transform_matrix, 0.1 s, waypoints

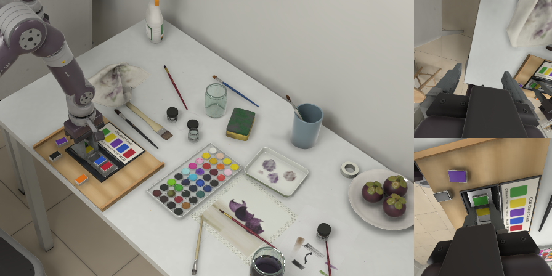R 374 -259 28, 0 0 -100, 99 -11 0, 32. L 476 27 147, 0 0 -100, 0 -100 0, 94. Base. Camera -372 -1198 1385, 54 39 -74, 62 -78 4
right matrix: 0.106 0.994 -0.001 0.374 0.994 -0.106 0.000 -0.259 0.000 -0.001 -1.000 0.028; gripper: 0.032
left matrix: 1.000 0.000 -0.002 0.476 0.000 -1.000 0.001 0.027 -0.002 -0.001 -1.000 0.147; gripper: 0.094
base: 0.000 0.000 0.000

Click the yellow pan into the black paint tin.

right matrix: 0.108 0.994 -0.002 0.374 0.994 -0.108 0.001 -0.259 0.001 -0.002 -1.000 0.026; gripper: 0.037
left matrix: 1.000 0.000 -0.001 0.477 0.000 -1.000 0.001 0.026 -0.001 -0.001 -1.000 0.147
